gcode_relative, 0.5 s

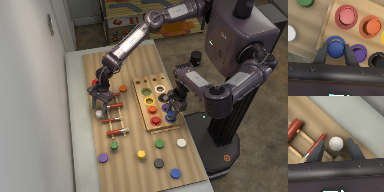R 728 -29 80, 32 28 -91, 65 -76 -1, 53. L 385 112 84, 25 5 -97, 19 -98 -1, 36. Base. Camera 758 803 1204, -20 -59 -78, -95 31 0

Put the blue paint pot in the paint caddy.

T1 G91 G1 X1.3 Y0.7 Z-16.9
T2 G91 G1 X-2.0 Y0.2 Z-16.0 A0.0 B0.0 C0.0 S0.0
